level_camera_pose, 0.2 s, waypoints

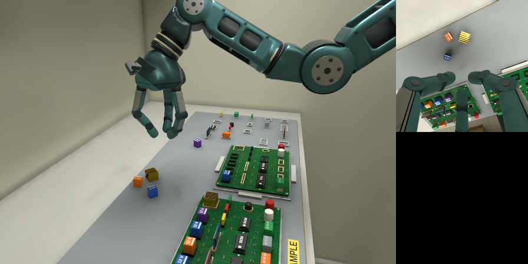R -73 234 578, 1 100 -2, 94 0 35, 24, tips 0 -21 152, 17 10 152, -17 10 152. Base. Camera 388, 0 38 92, 100 0 0
R482558394501600498594500535024t500500500i500500500m500500500 B500500500

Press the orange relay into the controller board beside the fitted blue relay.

R471558395500600499593501537024
